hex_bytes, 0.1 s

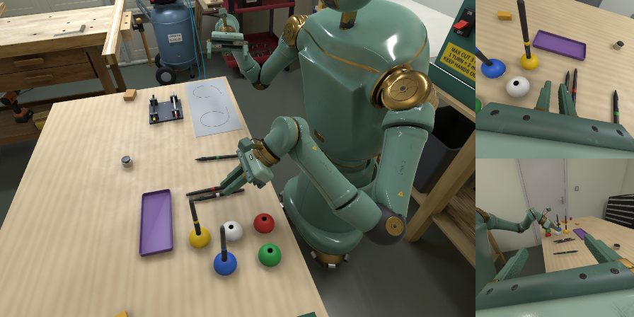R -52 409 900, 3 7 -100, -99 -13 -4, 110. L -51 554 455, -73 65 -20, -26 1 97, 16. Camera 635, -3 70 71, 100 4 0

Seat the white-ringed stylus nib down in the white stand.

80080080080080080000078288D7CD7E3734807DB7
